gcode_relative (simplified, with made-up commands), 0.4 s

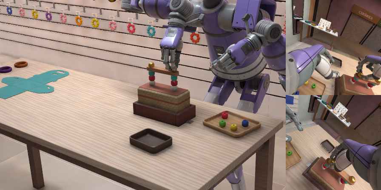R 541 109 205, 0 -1 -100, 99 17 -1, 15, tips 16 33 124, 23 63 125, 6 63 125, -10 40 60. L 513 259 226, 30 -76 -57, -93 -37 0, 22, tips 15 -21 125, 15 -73 125, 6 -44 74, -10 -40 66. Base. Camera 1856 1077 736, -71 -60 -36, -63 77 -5

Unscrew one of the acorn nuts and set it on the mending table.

T1 G91 G1 X-0.1 Y-1.0 Z-0.2 A0.2 B0.0 C45.3 S0.4
T1 M100 (middle) -0.1 -1.3 -0.1
T1 M100 (ring) 0.0 0.5 -1.0
T2 G91 G1 X0.0 Y0.0 Z0.0 A0.0 B0.0 C0.0 S22.3
